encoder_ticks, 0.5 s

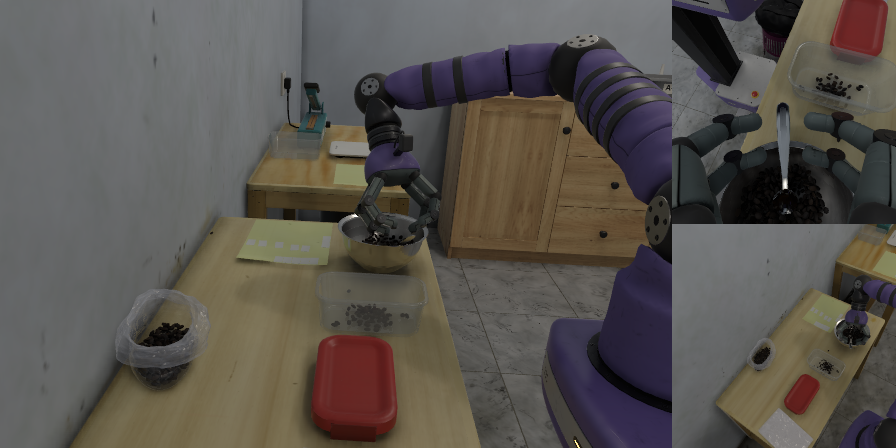R joints 93 71 72 84 -37 99 -36, 328 -320 101, -22 60 -77, 94 34 0, 35, tips 18 -26 131, 18 25 131, -18 25 131, -18 -25 131. Torso joints 409. Camera 416 533 451, 2 -93 -37, -100 -4 4
3101,2861,2867,3000,1630,3177,1635,35,18,-26,131,18,25,131,-18,25,131,-18,-25,131,409

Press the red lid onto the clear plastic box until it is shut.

3167,2727,2953,3158,1615,3033,1729,98,19,-60,147,18,61,147,-18,61,147,-18,-61,147,410
